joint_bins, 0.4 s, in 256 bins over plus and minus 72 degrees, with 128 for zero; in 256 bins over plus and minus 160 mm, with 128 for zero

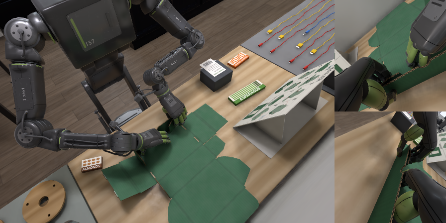R joints 44 31 -68 88 82 -57 -53, 414 -45 16, -1 3 -100, -5 100 3, 96, tips 15 -11 124, 21 104 125, 3 104 125, -12 105 122, -28 103 103. L joints 32 30 -70 118 4 -91 78, 393 82 47, 0 -1 -100, -99 -12 0, 13, tips 15 -36 121, 21 -61 123, 4 -66 124, -12 -67 122, -28 -69 110. Torso joints 452. Base. Camera 819 -171 807, -52 28 -81, 60 80 -10

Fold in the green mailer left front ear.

128 128 128 128 128 128 128 255 128 128 128 128 128 128 129 129 127 128 128 128 128 128 128 128 128 127 129 127 129 126 0 128 126 128 128 132 127 128 131 128 128 131 128 128 132 128 128 128 128 128
